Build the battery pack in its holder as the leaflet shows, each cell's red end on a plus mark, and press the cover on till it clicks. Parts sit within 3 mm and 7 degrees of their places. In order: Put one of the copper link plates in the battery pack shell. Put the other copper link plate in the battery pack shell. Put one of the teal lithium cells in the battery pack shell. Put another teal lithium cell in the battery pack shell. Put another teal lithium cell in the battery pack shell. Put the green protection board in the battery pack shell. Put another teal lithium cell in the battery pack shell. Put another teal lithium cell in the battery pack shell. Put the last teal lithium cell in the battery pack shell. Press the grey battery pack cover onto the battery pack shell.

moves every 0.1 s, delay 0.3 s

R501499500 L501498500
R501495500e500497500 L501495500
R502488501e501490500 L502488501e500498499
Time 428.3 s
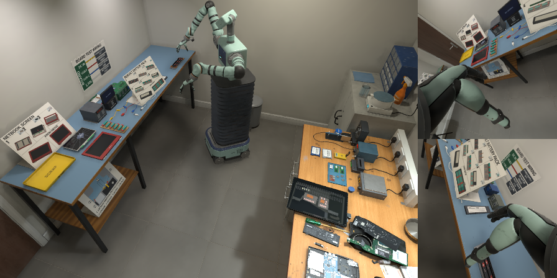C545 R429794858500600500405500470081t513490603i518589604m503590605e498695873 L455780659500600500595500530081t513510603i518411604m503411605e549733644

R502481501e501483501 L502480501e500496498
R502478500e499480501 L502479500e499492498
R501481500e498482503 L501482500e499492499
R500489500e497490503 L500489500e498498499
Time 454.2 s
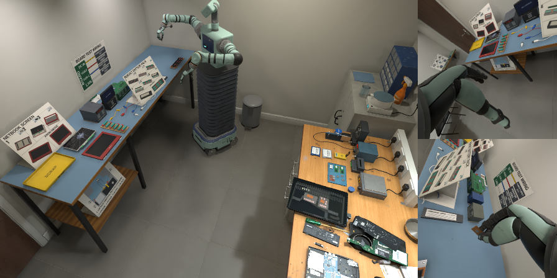C545 R377772881500600500416500445000t512534604i520545605m505545605e451747935 L454769678500600500585500553081t513510603i518411604m503411605e547730685

hold
hold
hold
hold
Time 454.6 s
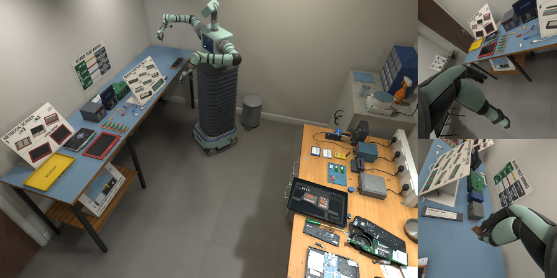C545 R375773881501600501416501446000t512534604i520545605m505545605e452747936 L451771677501600500585499553081t513510603i518411604m503411605e547730686

hold
hold
R505514504500496500500
R513529510500492500500
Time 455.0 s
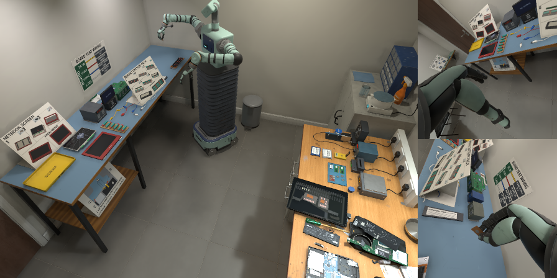C545 R377773882500600500416500446000t512534604i520545605m505545605e453747936 L453770678500600500585500553081t513510603i518411604m503411605e547730686

R518536514500489500500
R519539516500488500500
R518541516500488500500
R518541514500488500500
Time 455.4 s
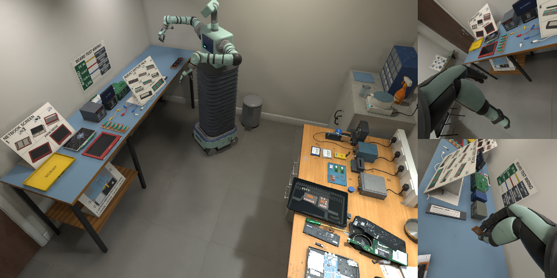C545 R378780883500600500419501441000t512534604i520545605m505545605e456752936 L452770677500600500585500553081t513510603i518411604m503411605e547730686

R518541514500488500500t501504499m500497499
R517542514500488500500
R517542514500488499500
R518541514501488499500e515524490
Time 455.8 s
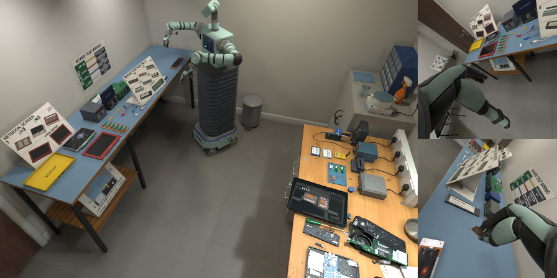C545 R386798890500600500432500427000t512534604i520545605m505545605e467765936 L453770678500600500585500553081t513510603i518411604m503411605e547730686

R517541514501488500500
R516542514500488500500
R516542514500488500500
R515540512501489500500
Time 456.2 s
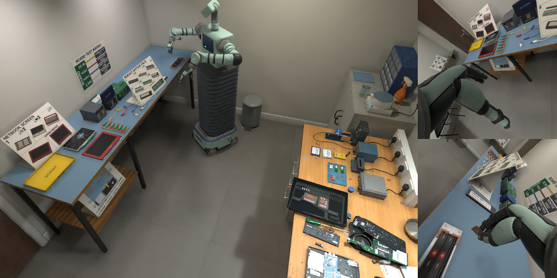C545 R394817896500600500446500416000t512533604i520545605m505544605e475777932 L453770678500600500585500553081t513510603i518411604m503411605e547730686

R510534508501491500500
R505526503501493500500
R502514501501496500500
hold
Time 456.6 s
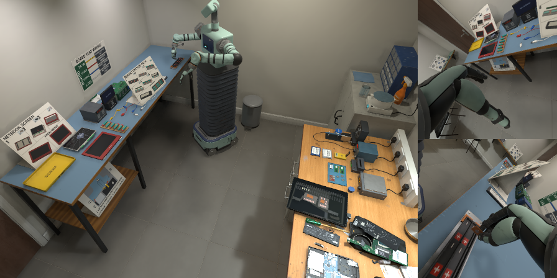C545 R401837902500600500462500407000t512533604i520545605m505544605e478785927 L453770678500600500585500553081t513510603i518411604m503411605e547730686

hold
hold
R503500502496499501500
R505503503492498503500
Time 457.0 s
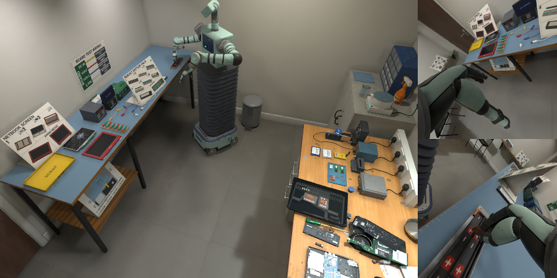C545 R402844903500600500469500405000t512533604i520545605m505544605e477788925 L453770678500600500585500553081t513510603i518411604m503411605e547730686

R503504503
R500504502
R499503500500500500500
R500503500
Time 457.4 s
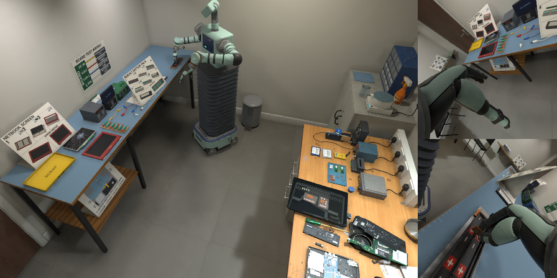C545 R402845903499600496470496405000t512533604i520545605m505544605e478790924 L453770678500600500585500553081t513510603i518411604m503411605e547730686

R501503500
R501502499
R501501499
R501500500
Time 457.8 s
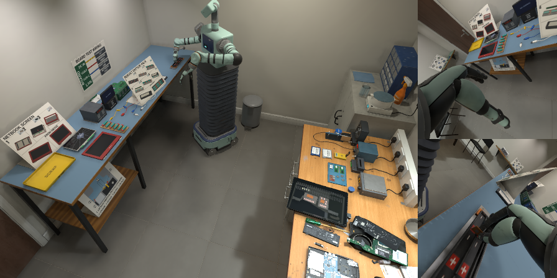C545 R402847904497600493471492405000t512533604i520545605m505544605e478791923 L453770678500600500585500553081t513510603i518411604m503411605e547730686

R501500500
R501499500
hold
hold
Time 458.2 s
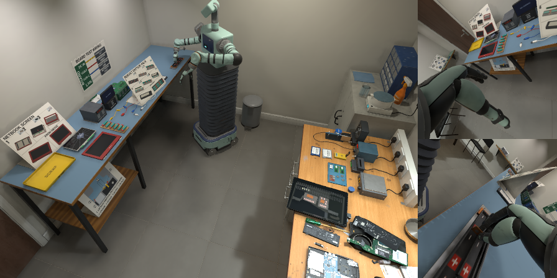C545 R403848904497600493471493405000t512533604i520545605m505544605e478791923 L453770678500600500585500553081t513510603i518411604m503411605e547730686

Ri500499500
Rt500501500m500499500
Rt500499500i500501500m500501500
Rt500499500i500501500m500502500
Rt500498500i500502500m500502500
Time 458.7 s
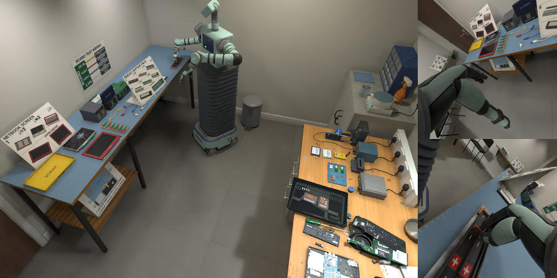C545 R403848904497600493471493405000t512533604i520545605m505544605e478791923 L453770678500600500585500553081t513510603i518411604m503411605e547730686

Rt500497500i500503500m500503500
Rt500495500i500505500m500506500
Rt500497500
hold
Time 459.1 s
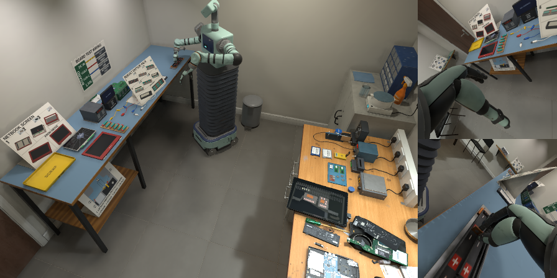C545 R403848904497600493471493405002t512532604i520546605m506546606e478791923 L453770678500600500585500553081t513510603i518411604m503411605e547730686

Rt501499500
Ri500501500
R501494500
R501487500t500498500i500502500m500501500
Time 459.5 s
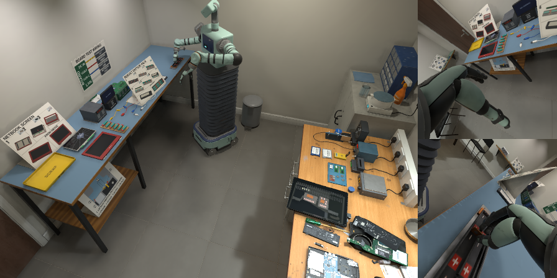C545 R403848904497600493471493405011t512528604i520551605m506552606e478791923 L453770678500600500585500553081t513510603i518411604m503411605e547730686

R500478500e502492506
R498471501e500488509
R491463503e493482513
R484457505501500499500e486477515
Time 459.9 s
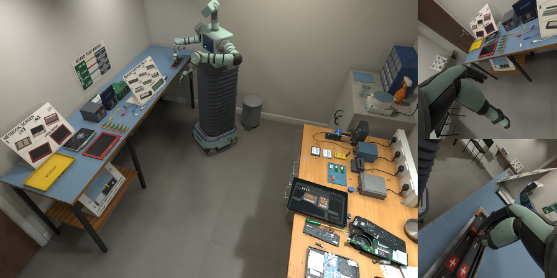C545 R403845904497600493471493405013t513527604i520552605m506552606e479790924 L453770678500600500585500553081t513510603i518411604m503411605e547730686

R481455506
R481454506501500499500
R480455506
R479455506501500500500
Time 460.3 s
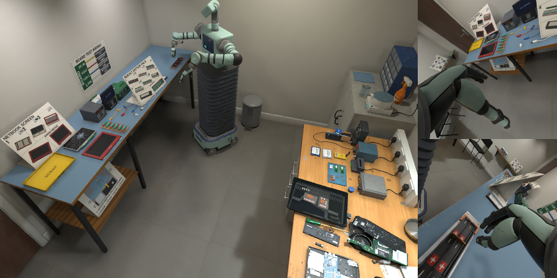C545 R398828905498600495470494405015t513526604i520553605m506553606e476782929 L453770678500600500585500553081t513510603i518411604m503411605e547730686

R479455507501500500500
R479455507501500500500
R479455506501500499500
R479456506502500499500
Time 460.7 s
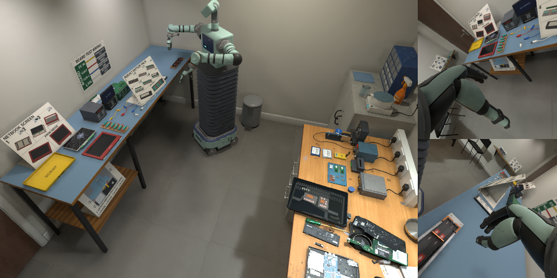C545 R389809908499600496471496405015t513526604i520553605m506553606e467770934 L453770678500600500585500553081t513510603i518411604m503411605e547730686

R479455507
R479456507501500500500
R481459506501500500500
R484464505502500500500
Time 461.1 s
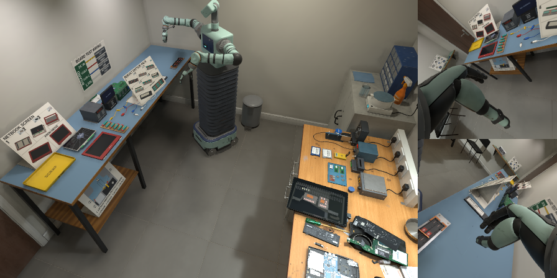C545 R380792911500600498471498404015t513526604i520553605m506553606e456756936 L453770678500600500585500553081t513510603i518411604m503411605e547730686

R492478503
hold
R501498500
hold
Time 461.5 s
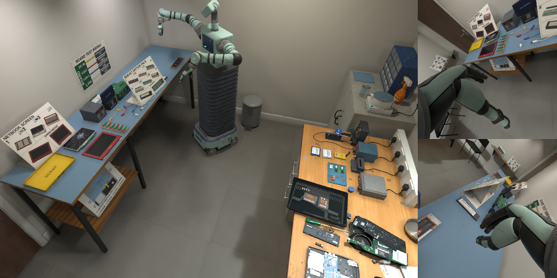C545 R371773914500600500471500404015t513526604i520553605m506553606e446744933 L453770678500600500585500553081t513510603i518411604m503411605e547730686

hold
B507500506
B518500515
B531500525
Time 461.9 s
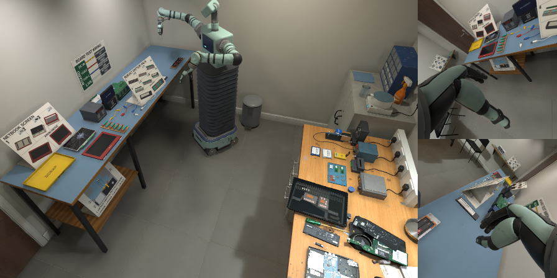C545 R371773914500600500471500404015t513526604i520553605m506553606e445743933 L453770678500600500585500553081t513510603i518411604m503411605e547730686

B542501535
B551502542
B557502547
B561502550
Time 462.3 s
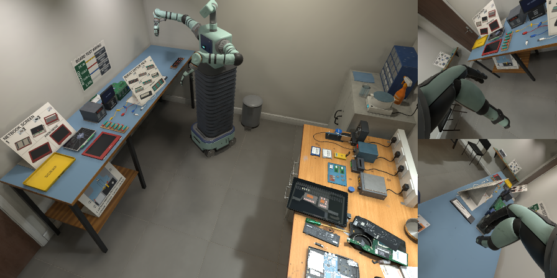C545 R359772902500600499476499403015t513526604i520553605m506553606e434743926 L454769671499600500582501558081t513510603i518411604m503411605e546730683

B561503551
B558503548
B552502543
B544501537
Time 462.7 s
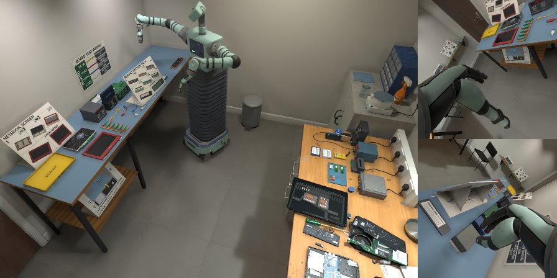C545 R325773863501600500491500400015t513526604i520553605m506553606e399743900 L453770648500600500572500569081t513510603i518411604m503411605e544730676

B534500529
B522500518
B510500508
B508498507
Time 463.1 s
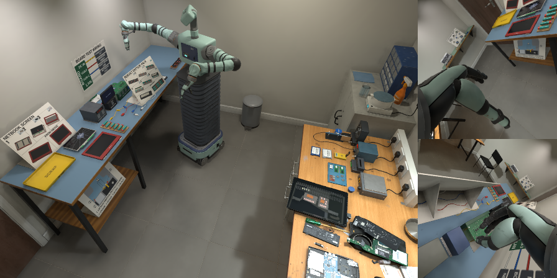C545 R303773826500600501503501400015t513526604i520553605m506553606e370743872 L456771629500600500563499578081t513510603i518411604m503411605e544730668

B517494515
B529489526
B540486535
B549484543
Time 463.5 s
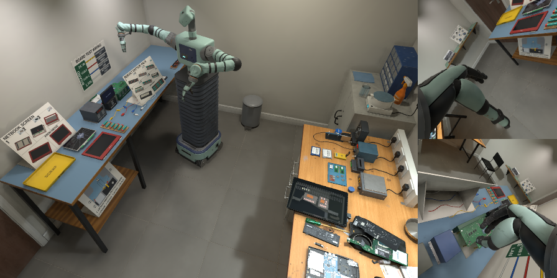C545 R299773819500600500506500400015t513526604i520553605m506553606e362743863 L458770626500600500561500579081t513510603i518411604m503411605e544729667

B556482548
B559481551
B558481551
B554482549
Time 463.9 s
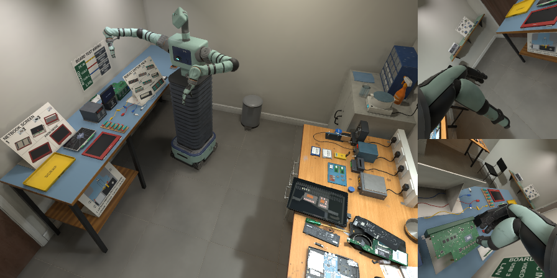C545 R277773786500600500518500402015t513526604i520553605m506553606e338743841 L458770614500600500551500586081t513510603i518411604m503411605e539730664

B548484543
B540487535
B530490526
B518493516
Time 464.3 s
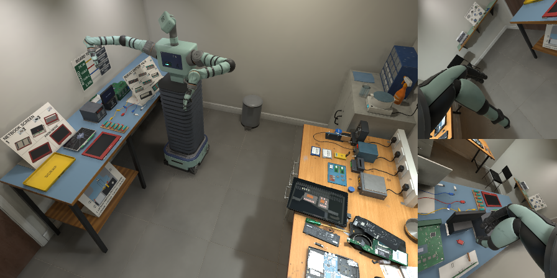C545 R257773747500600500531500405015t513526604i520553605m506553606e308743806 L461770601500600500539500592081t513510603i518411604m503411605e534730663

hold
hold
hold
hold
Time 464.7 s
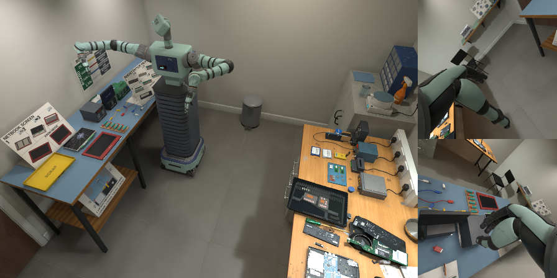C545 R248773721500600501539501408015t513526604i520553605m506553606e294743785 L463771593500600501531499595081t513510603i518411604m503411605e531729661

hold
hold
hold
hold
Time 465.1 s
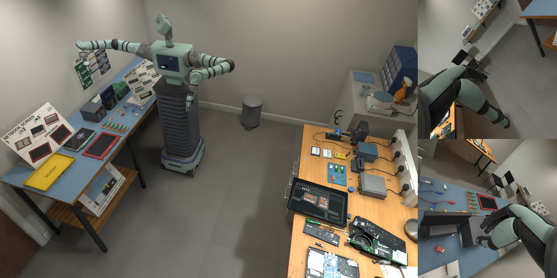C545 R250772724500600500539500408015t513526604i520553605m506553606e294743785 L465769595500600500531500595081t513510603i518411604m503411605e531730661

hold
hold
R497509487500505500500
R492522473500511500500
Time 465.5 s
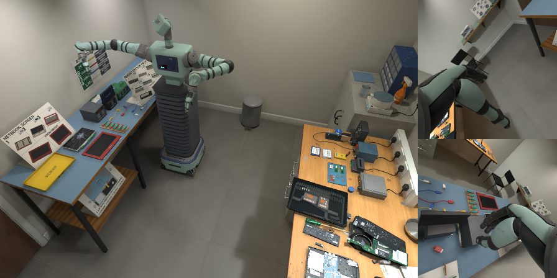C545 R249773722500600500539500408015t513526604i520553605m506553606e294743784 L463770593500600500531500595081t513510603i518411604m503411605e531730661

R490527473500514501500
R491529479500516501500
R490532489499518501500
R489535499499519501500
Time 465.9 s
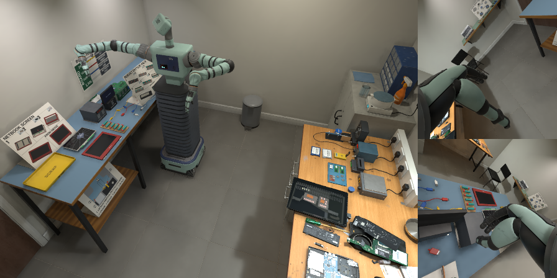C545 R247779715501600501529500404015t513526604i520553605m506553606e293744782 L464770594500600500531500595081t513510603i518411604m503411605e531730661

R487538510499519501500
R485541518499519501500e507519510
R484543520499518501500e508520509
R484545520500517501500e507523505
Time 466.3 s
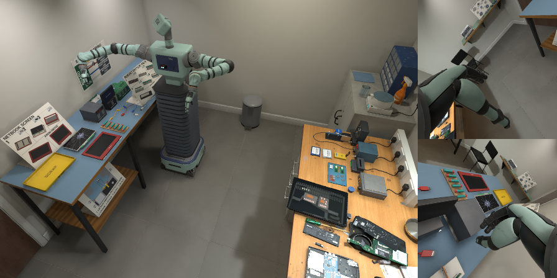C545 R241795711501600501503501400015t513526604i520553605m506553606e293750781 L464770594500600500531500595081t513510603i518411604m503411605e531730661

R485547517500516501500e505525500
R485548514500514501500e505527495 L501499500
R488548511500508501500e504530488
R492548508500503501500e503531482
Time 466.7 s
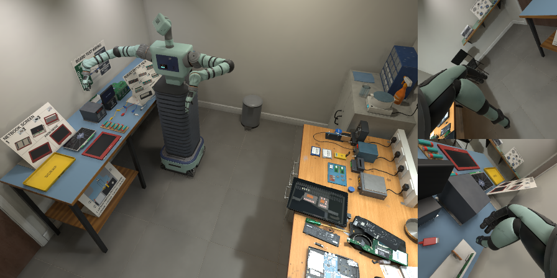C545 R235812719500600500479500402015t513526604i520553605m506553606e295759784 L464770594500600500531500595081t513510603i518411604m503411605e531730661

R496542504
R500532501
R501517501
R501504501
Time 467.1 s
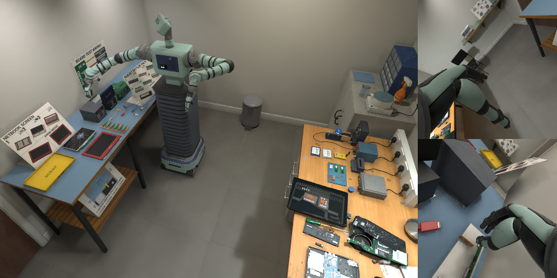C545 R229836723501600499467500406015t513526604i520553605m506553606e297772779 L464770594500600500531500595081t513510603i518411604m503411605e531730661

hold
hold
R501506501500499500500
R500514500500498500500
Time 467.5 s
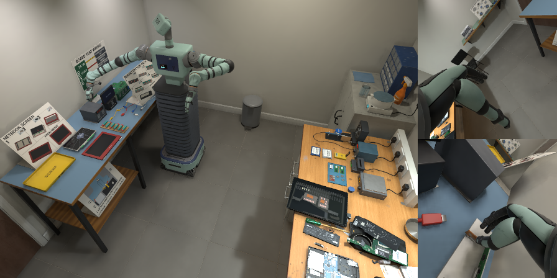C545 R229843723500600500467500406015t513526604i520553605m506553606e298777775 L464770594500600500531500595081t513510603i518411604m503411605e531730661

R500514500
R501510500501499500500
R501504500
hold
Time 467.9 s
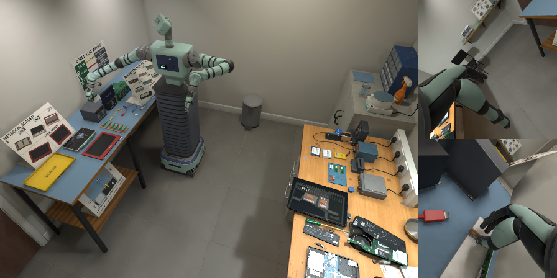C545 R229847723500600500468500405015t513526604i520553605m506553606e298780772 L464770594500600500531500595081t513510603i518411604m503411605e531730661

R501498501
Rt500503500i500497500m500496500
Rt500505500i500495500m500494500
Rt500505500i500495500m500494500
Rt500505500i500494500m500494499
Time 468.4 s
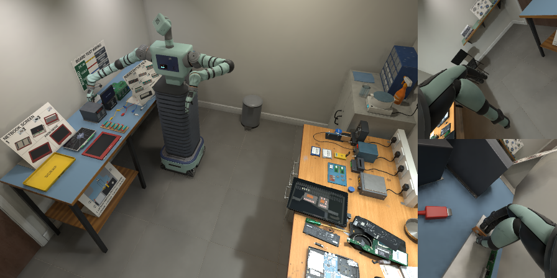C545 R229849723500600501469501405015t513526604i520553605m506553606e298781769 L464770594500600500531500595081t513510603i518411604m503411605e531730661

Rt500505500i500494500m500494499
Rt500505500i500494500
Rt500505500m500499500
Rt500504499i499498499m499498499
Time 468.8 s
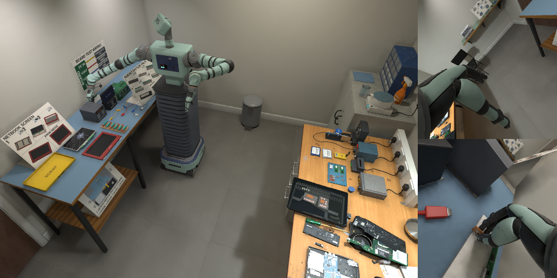C545 R229849723500600501469501405003t513531605i520547606m506546606e298781769 L464770594500600500531500595081t513510603i518411604m503411605e531730661

R501498501t500504498i499498498
R501496501
R501492501t501504498i499500499
R500488501
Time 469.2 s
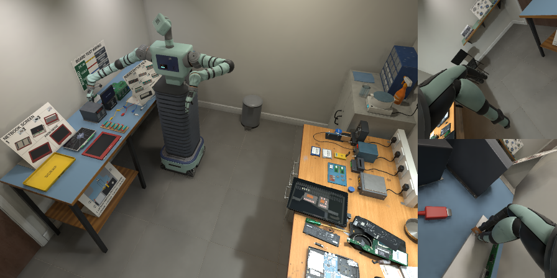C545 R229849723500600501469501405000t513533605i521544606m506545606e298781769 L464770594500600500531500595081t513510603i518411604m503411605e531730661

R501487501
R501491501
hold
R501498500
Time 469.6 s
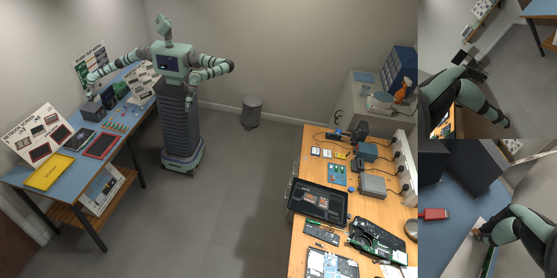C545 R229847723500600501469501405000t512532605i519542606m505544605e298780771 L464770594500600500531500595081t513510603i518411604m503411605e531730661

hold
R501496501t501506498m500498499
R501485501t501507498
R502471501
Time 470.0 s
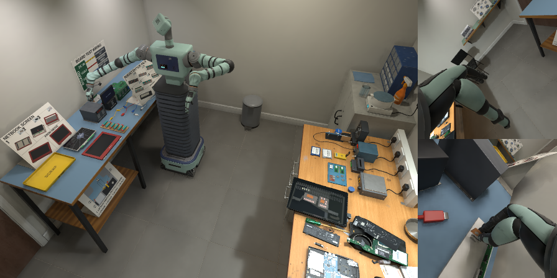C545 R229845723500600500469500405000t512532605i519542605m505544605e298779772 L464770594500600500531500595081t513510603i518411604m503411605e531730661

R505458500i501501499
R509449498499500500500t501506498
R513446497
R515446496e500462522
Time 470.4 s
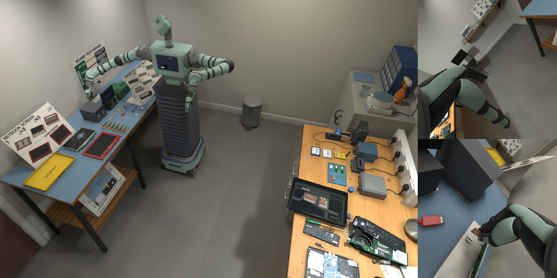C545 R229837723500600501469501405000t512532604i519542605m505544605e297775776 L463770594500600500531500595081t513510603i518411604m503411605e531730661

R517447495e501461519
R518448495
R519448495
R520448494
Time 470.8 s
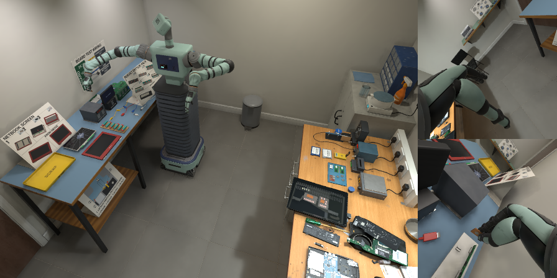C545 R235814722499600500468500405000t512532604i520542605m505544605e297760787 L464770594500600500531500595081t513510603i518411604m503411605e531730661

R520448494e504487509
R519449494e503497506
R518452495e501499503
R516458496e499502500
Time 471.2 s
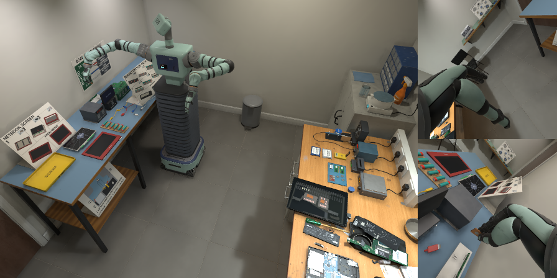C545 R243792719499600500469500405000t512532604i520542605m505544605e299746793 L464770594500600500531500595081t513510603i518411604m503411605e531730661

R509475498e499503499
R503491500
hold
R500498501
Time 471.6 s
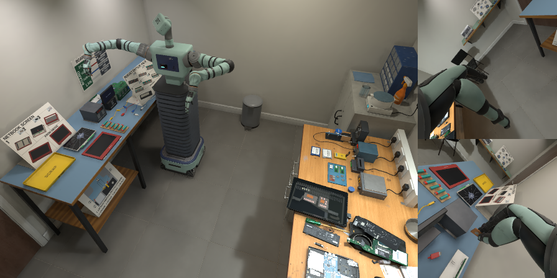C545 R250774717499600500469500405000t512532604i520542605m505544605e300746795 L464770594500600500531500595081t513510603i518411604m503411605e531730661

hold
B494503493
B482509481
B470515469
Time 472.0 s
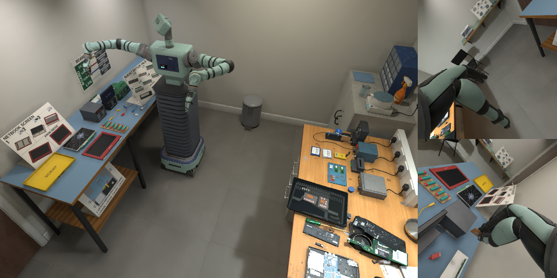C545 R250773717500600500469500405000t512532604i520542605m505544605e300746794 L464770594500600500531500595081t513510603i518411604m503411605e531730661

B460520459
B453524451
B448526446
B446527445
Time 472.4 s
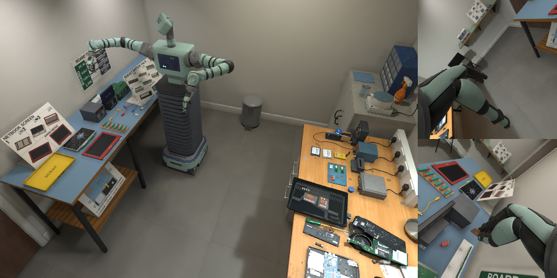C545 R255774735500600500462501407000t512532604i520542606m505544605e309746807 L460771597501600501537499593081t513510603i518411604m503411605e533729661

B448527446
B453524451
B461520459
B471515469
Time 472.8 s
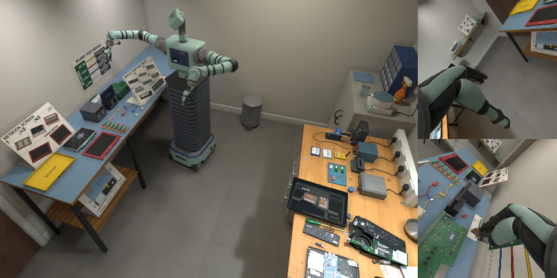C545 R278773781500600500448499415000t512532604i520542606m505544605e340746840 L458770612500600500552500585081t513510603i518411604m503411605e537730661

B483509482
B492503492
B489501490
B477502479
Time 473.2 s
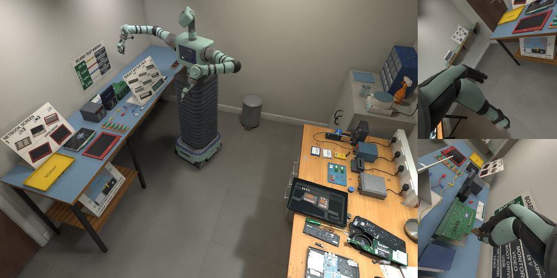C545 R298772809499600499438499421000t512532604i520542606m505544605e368746863 L457770620500600500561500579081t513510603i518411604m503411605e541730659

B464503467
B453505457
B445507449
B441508445
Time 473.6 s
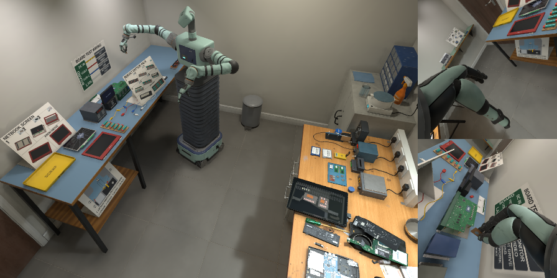C545 R301774819501600501434501425000t512532604i520543606m505544605e377746871 L451772623501600501565498576081t513510603i518411604m503411605e541730660

B441508445
B444507448
B450506453
B460505462
